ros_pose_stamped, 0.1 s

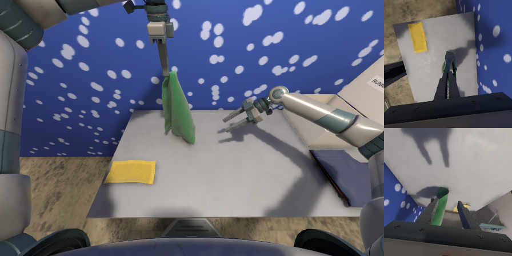R 594 -184 188, -1 71 -71, -100 -1 0, 60. L 654 106 444, 0 0 -100, 100 1 0, 4. Base. Head 0 49. Camera 135 -1 690, 66 0 -75, 0 -100 0
right_pose: {position: {x: 0.5943, y: -0.1835, z: 0.1882}, orientation: {x: -0.657, y: 0.649, z: 0.272, w: 0.270}}
right_gripper: {position: 0.0604}
left_pose: {position: {x: 0.6544, y: 0.1058, z: 0.4444}, orientation: {x: 0.703, y: 0.711, z: 0.000, w: 0.000}}
left_gripper: {position: 0.0045}
base: {forward: 0.0000, left: 0.0000, turn_left: 0.000}
head: {pan: 0.002, tilt: 0.850}

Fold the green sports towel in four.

right_pose: {position: {x: 0.5941, y: -0.1835, z: 0.1885}, orientation: {x: -0.657, y: 0.649, z: 0.272, w: 0.270}}
left_pose: {position: {x: 0.6395, y: 0.1050, z: 0.4845}, orientation: {x: 0.703, y: 0.711, z: 0.000, w: -0.001}}
left_gripper: {position: 0.0000}
base: {forward: 0.0001, left: -0.0001, turn_left: 0.000}
head: {pan: 0.002, tilt: 0.849}
